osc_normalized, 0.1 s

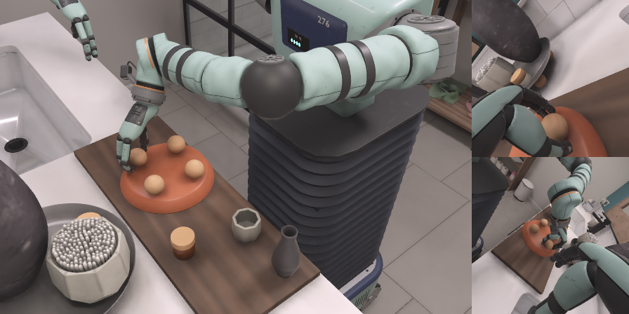R 481 -299 196, 0 0 -100, 7 100 0, 81, tips 13 -10 103, 18 89 104, 3 90 105. L 507 -62 61, 0 -1 -100, -87 -50 0, 44, tips 13 -12 104, 17 -68 105, 3 -69 105. Base. Camera 771 604 696, -45 -58 -68, -79 61 0

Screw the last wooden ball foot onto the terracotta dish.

[0.000, 0.000, 0.000, 0.000, 0.000, 0.000, -1.00, 0.000, 0.000, 0.000, 0.000, 0.000, 0.000, 0.000, 0.000, 0.000, 0.000, 0.000, 0.000, -0.001, -0.004, 0.021, 0.08, 0.000, 0.000, 0.000, 0.003, 0.006, 0.000, 0.000, 0.000, 0.000, 0.000, 0.000, 0.000]
